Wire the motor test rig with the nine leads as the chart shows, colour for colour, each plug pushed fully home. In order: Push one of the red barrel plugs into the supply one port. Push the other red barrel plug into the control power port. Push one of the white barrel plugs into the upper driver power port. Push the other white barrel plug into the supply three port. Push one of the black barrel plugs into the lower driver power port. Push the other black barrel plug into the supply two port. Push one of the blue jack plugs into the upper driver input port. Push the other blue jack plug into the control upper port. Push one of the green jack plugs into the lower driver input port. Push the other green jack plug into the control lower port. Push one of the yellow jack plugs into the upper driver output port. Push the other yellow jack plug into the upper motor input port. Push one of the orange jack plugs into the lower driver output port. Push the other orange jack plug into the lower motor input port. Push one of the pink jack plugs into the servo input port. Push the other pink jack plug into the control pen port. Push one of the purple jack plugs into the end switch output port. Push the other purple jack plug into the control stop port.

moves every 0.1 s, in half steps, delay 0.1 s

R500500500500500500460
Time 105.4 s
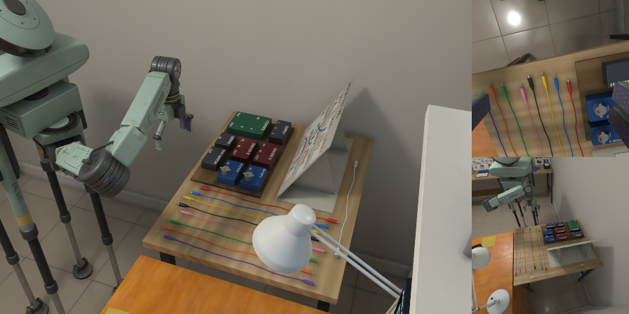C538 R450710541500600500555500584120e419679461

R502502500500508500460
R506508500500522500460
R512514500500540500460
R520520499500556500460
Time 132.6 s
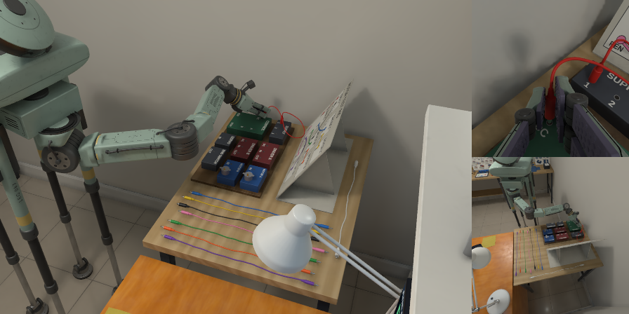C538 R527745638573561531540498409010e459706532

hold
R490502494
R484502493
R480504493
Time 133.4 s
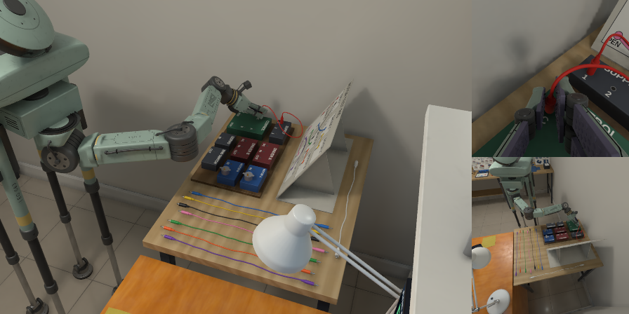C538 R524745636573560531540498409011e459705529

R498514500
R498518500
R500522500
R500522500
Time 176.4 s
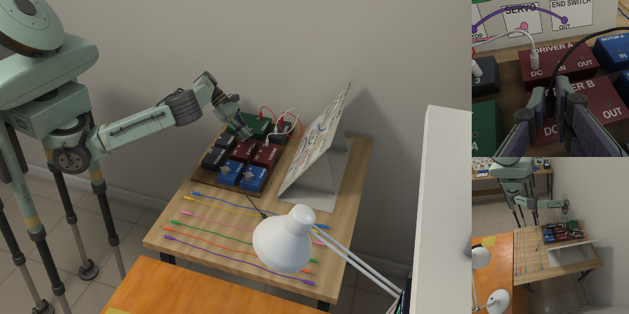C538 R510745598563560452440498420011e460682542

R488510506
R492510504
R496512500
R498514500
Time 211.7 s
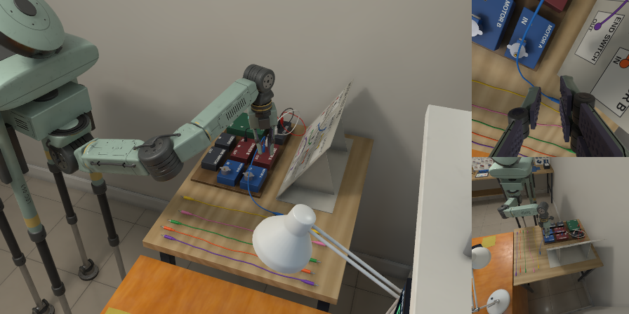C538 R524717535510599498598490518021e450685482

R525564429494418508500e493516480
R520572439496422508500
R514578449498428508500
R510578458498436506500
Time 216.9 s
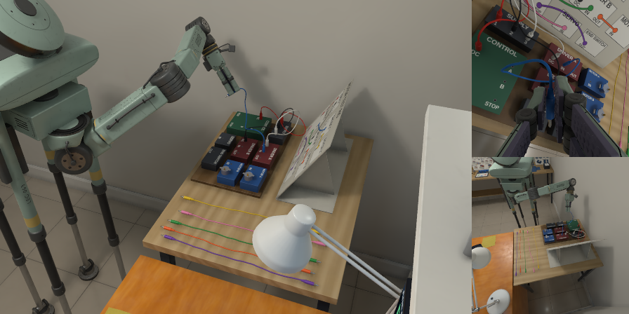C538 R498709619552575460494456410008e450666552

R562566512530552451500
R574574493530548451500
R571572481525534463500
R559568476517522473500
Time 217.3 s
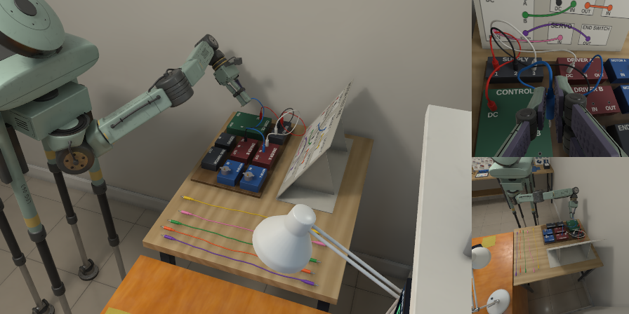C538 R511724621560565453449486415008e452677562

R545564476511514484500
R533562481506506492500
R525558483
R519548485502500500500
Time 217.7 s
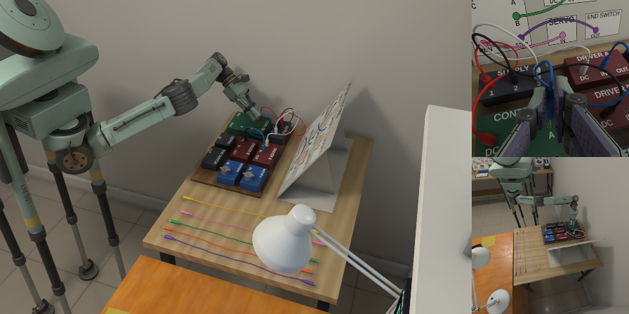C538 R520737617563561452441498419008e455685561

R510528492
R504510498
hold
hold
R498506500
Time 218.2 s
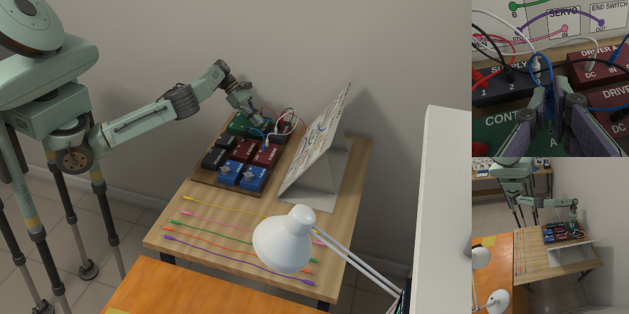C538 R522742616563562453441498419008e457688560

R496512502
R496514502
R498512500
R500508500
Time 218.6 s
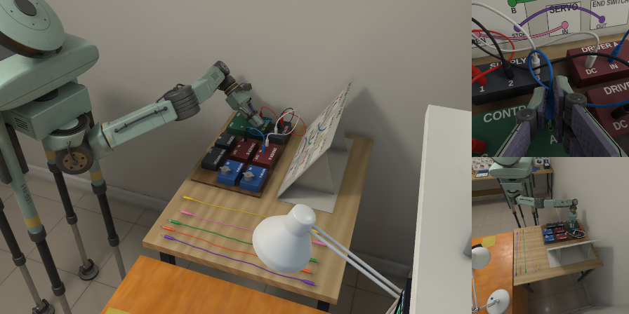C538 R521744616563562453441498419008e457689560

R500508500
R498506502
R494502504
R492498508
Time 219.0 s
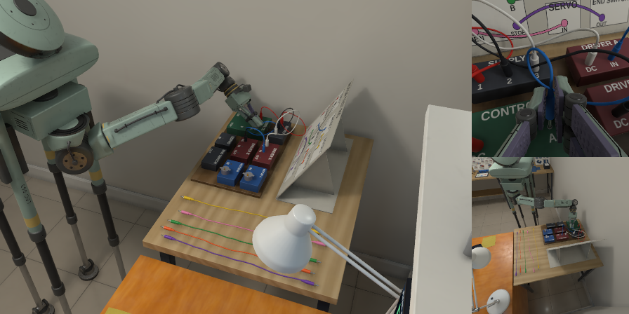C538 R521745616563561452441498419009e457690560

R490498510
hold
hold
hold
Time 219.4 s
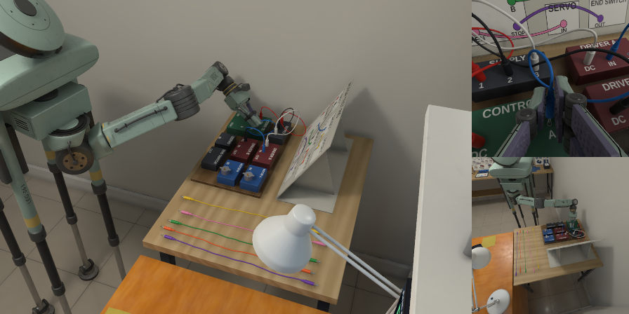C538 R520744617563561452441498420009e457689561

R490502508
R484500513
R483502515
R484506511
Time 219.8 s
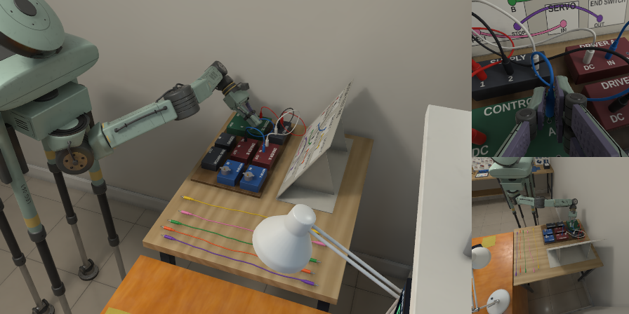C538 R519744617563561452441498420009e456689562

R490510506
R494514504
R496516502500500502500
R498516502
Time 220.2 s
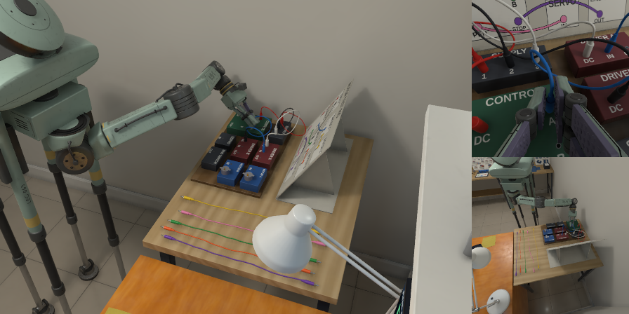C538 R517745619563561452441499419009e456689562

R500520502
R500522500
R500516500
R500516500
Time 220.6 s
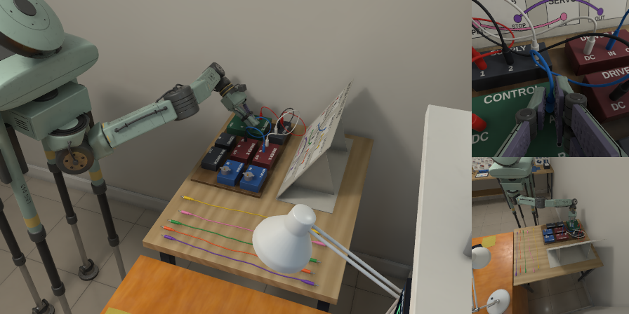C538 R517747619564560452441498420009e456690563

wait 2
R500510500
R500506500500500504514
R500504500500500504512
hold
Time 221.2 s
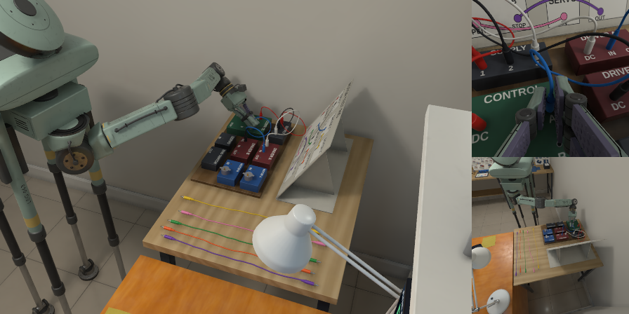C538 R517747619563561452441498419011e456691563

hold
hold
hold
R484484513
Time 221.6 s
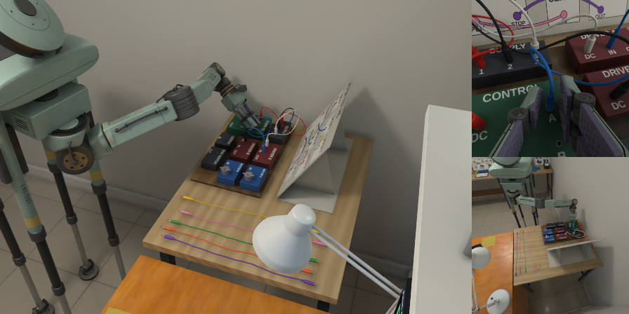C538 R517747619563562452441497419021e456691563

R469466523502500502500
R459444528508500510500
R459426524515500519500
R453406516523498533500
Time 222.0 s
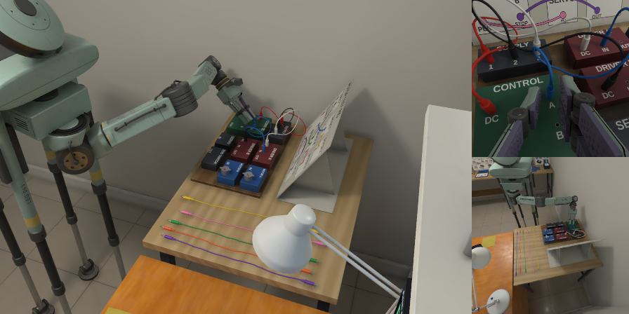C538 R511740623561565454441498419021e455687564

R444396504530498545500
R439398476532496549500
R440414448530494545500
R443442418525494539500
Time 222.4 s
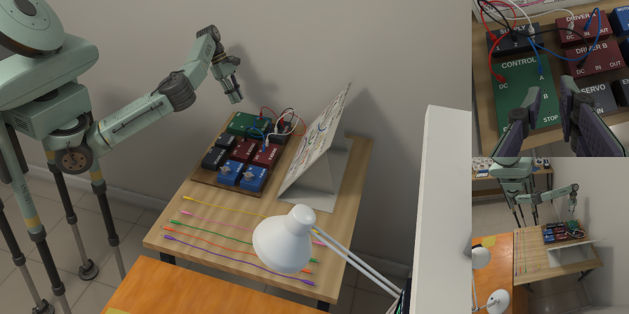C538 R499719623539587471444498417021e455676554

R446476398519494529500
R452500386511496522500
R456514380507496516500
R462526381504496512500e495526370
